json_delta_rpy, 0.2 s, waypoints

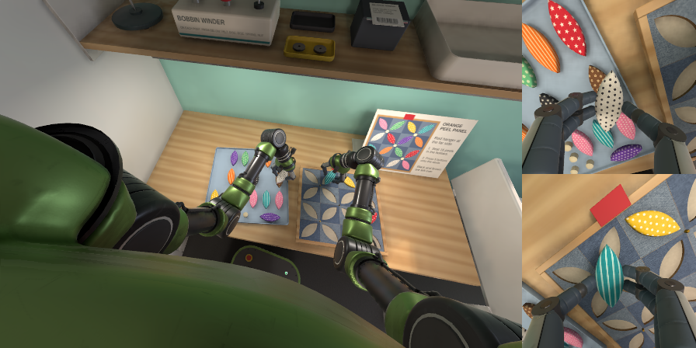R 590 -143 82, 0 1 -100, -30 -95 -1, 32, tips 0 -25 144, 12 25 146, -12 25 146. L 514 71 83, 0 1 -100, -29 -96 -1, 33, tips 0 25 145, 12 -24 146, -12 -24 147. Base. Camera 94 22 882, 43 16 -89, 35 -94 0

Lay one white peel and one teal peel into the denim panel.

{"right": {"position": {"x": 22.9, "y": -76.5, "z": -0.9}, "rotation": {"roll": -0.6, "pitch": 0.3, "yaw": -6.5}, "grip": 0.14, "thumb": {"thumb_x": 0.0, "thumb_y": 13.3, "thumb_z": -4.0}, "index": {"index_x": 0.0, "index_y": -13.0, "index_z": -3.8}, "middle": {"middle_x": 0.0, "middle_y": -13.0, "middle_z": -3.7}}, "left": {"position": {"x": -4.4, "y": -63.2, "z": 0.3}, "rotation": {"roll": -0.4, "pitch": -0.1, "yaw": -6.5}, "grip": 0.14, "thumb": {"thumb_x": 0.0, "thumb_y": -11.4, "thumb_z": -3.2}, "index": {"index_x": 0.0, "index_y": 10.8, "index_z": -2.9}, "middle": {"middle_x": 0.0, "middle_y": 10.8, "middle_z": -2.9}}, "base": {"forward": 0.0, "left": 0.1, "turn_left": 0.0}}
